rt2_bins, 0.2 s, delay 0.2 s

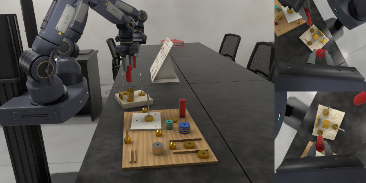R 395 93 206, 0 0 -100, 78 63 0, 26. L 418 273 244, -23 -37 -90, -85 52 0, 27. Base. Camera 481 -1149 483, -4 95 -31, 100 2 -6

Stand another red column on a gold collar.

0 128 128 103 128 128 128 209 128 128 128 128 128 128 208 128 128 128
